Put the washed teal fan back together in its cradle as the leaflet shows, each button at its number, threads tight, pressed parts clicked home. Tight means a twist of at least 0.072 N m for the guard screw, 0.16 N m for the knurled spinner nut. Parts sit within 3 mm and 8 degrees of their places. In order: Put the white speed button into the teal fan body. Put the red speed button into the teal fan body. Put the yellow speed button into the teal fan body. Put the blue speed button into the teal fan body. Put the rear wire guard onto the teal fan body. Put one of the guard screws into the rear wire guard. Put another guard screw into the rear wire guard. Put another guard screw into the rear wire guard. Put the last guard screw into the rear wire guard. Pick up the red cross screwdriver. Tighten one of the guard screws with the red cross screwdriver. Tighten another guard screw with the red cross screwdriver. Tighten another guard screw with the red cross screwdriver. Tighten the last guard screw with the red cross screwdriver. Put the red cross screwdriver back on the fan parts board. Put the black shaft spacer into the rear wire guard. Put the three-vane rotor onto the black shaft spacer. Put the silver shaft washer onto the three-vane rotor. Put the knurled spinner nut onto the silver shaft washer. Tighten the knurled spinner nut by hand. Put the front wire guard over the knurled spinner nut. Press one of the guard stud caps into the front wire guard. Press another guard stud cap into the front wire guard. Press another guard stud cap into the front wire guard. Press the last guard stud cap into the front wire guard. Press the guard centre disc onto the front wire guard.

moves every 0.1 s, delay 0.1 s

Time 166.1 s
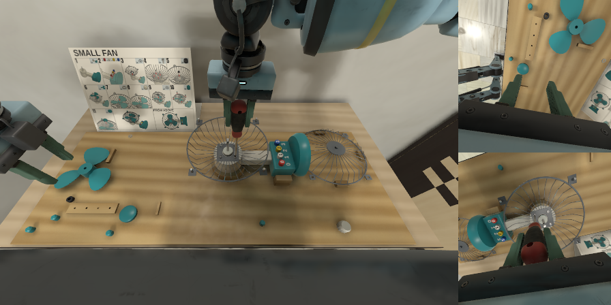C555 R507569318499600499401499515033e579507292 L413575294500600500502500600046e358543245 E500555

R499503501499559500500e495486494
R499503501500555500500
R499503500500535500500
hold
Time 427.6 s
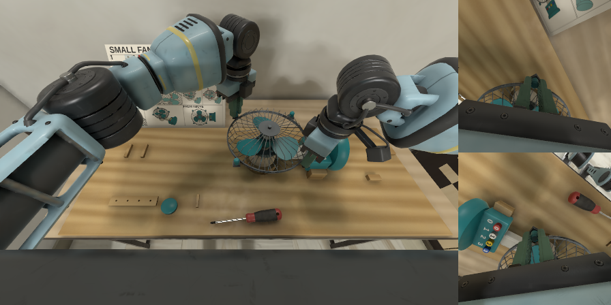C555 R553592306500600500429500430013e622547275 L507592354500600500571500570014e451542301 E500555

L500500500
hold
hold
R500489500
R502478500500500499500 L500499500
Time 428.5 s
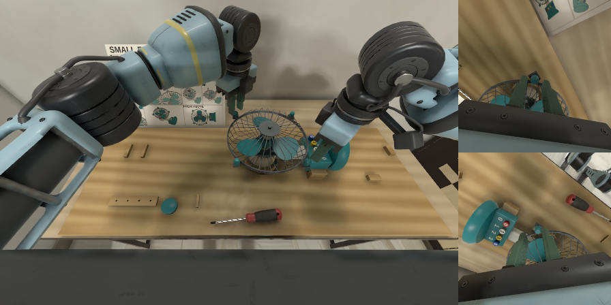C555 R557580304500600501429501430026e625542273 L507587353501600500571499570028e450540301 E500555

R546494482 L476483468
R543496483 L471494461e447503499
R539497485 L467505456499500501500
R535497487 L467511455
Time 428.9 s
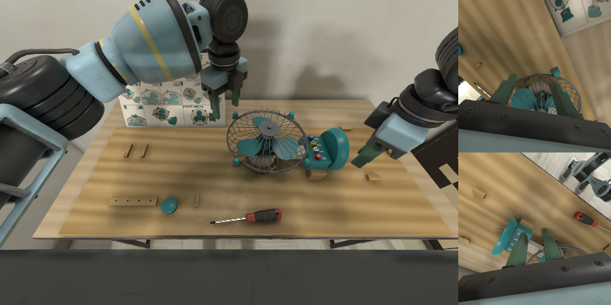C555 R573577298500600501429501430026e637541255 L499579344501600501571499570064e432539302 E500555

R528497490 L468519456
R521498492 L470526459
R513499495 L470531460
L471532460
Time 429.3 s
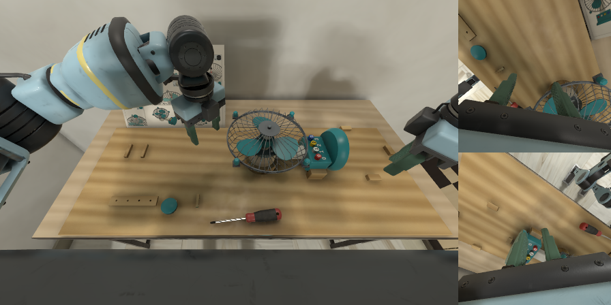C555 R588575292500600500429500430026e643540242 L484586323501600501571499571064e412545298 E500555

L472532460e463517481
L472531461e466514480
L472530462e468514478
R500500500 L474529463e470514477
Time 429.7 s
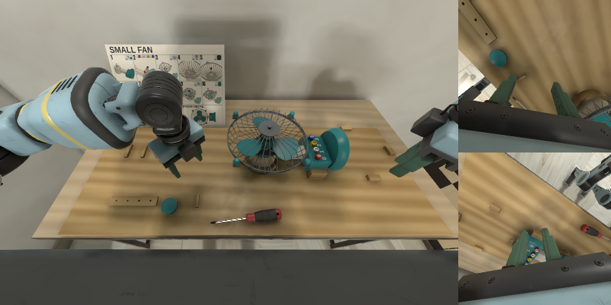C555 R589575291500600500429500430026e643540240 L473598308501600500571499570064e396553290 E500555

L477526467
L480522472
L484517478
L487514483
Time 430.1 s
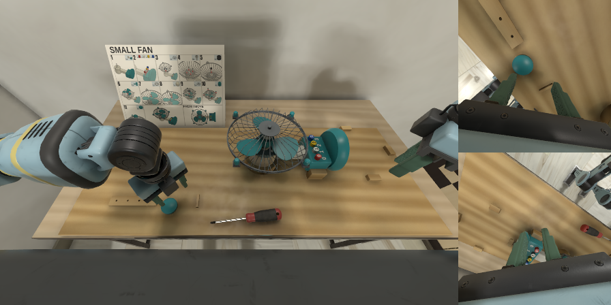C555 R589575291500600500429500430026e643540240 L461611292501600500571499570064e385558281 E500555

L492508490
L498503496
hold
hold
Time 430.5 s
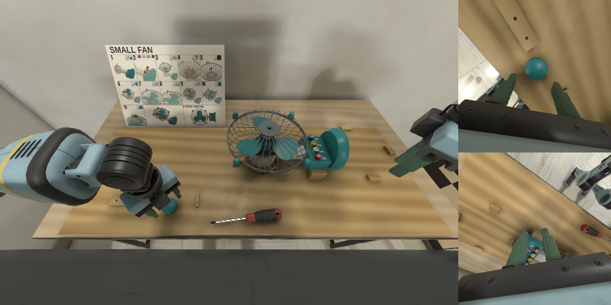C555 R589575291500600500428501430026e643540240 L458615287501600500571500570064e381560277 E500555

L497506503
L495513506
L495518506
L496519504
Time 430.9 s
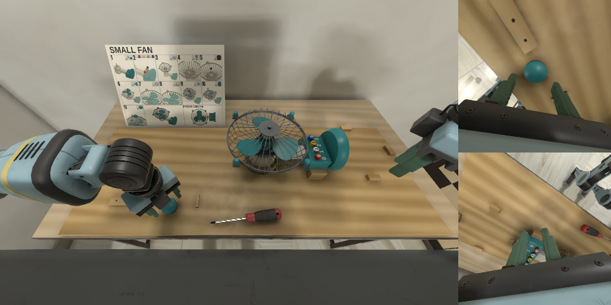C555 R589575291501600500429501430026e643540240 L457618289501600500571500570064e380561276 E500555

L498517502
L499513501
L500507500
hold
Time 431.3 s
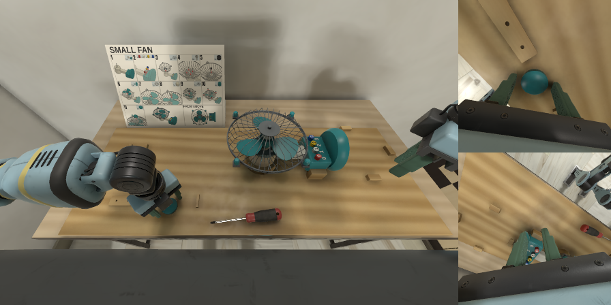C555 R589575291501600500429501430026e643540240 L456625290500600500571500570064e380564275 E500555

hold
hold
L500500500500500501460
L500500500500500501460
L500500500500500500460
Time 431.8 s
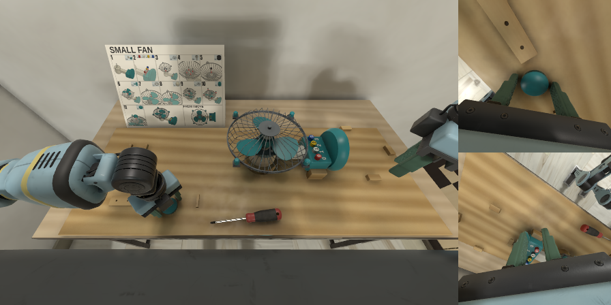C555 R589575291501600500428501430026e643540240 L456625290500600500571500570052e380564275 E500555

L500500500500500500460
L500500500500500500490
L501500500500500500490
L500500500500500500490
L500500500
hold
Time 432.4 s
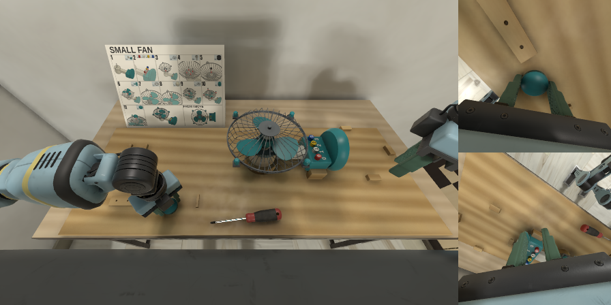C555 R589575291501600500429501430026e643540240 L456625290500600500571500570047e380565275 E500555

hold
R514500500 L500492500
R528500500 L502483501
R531500499 L515474507
R525500500 L529468514e525488528
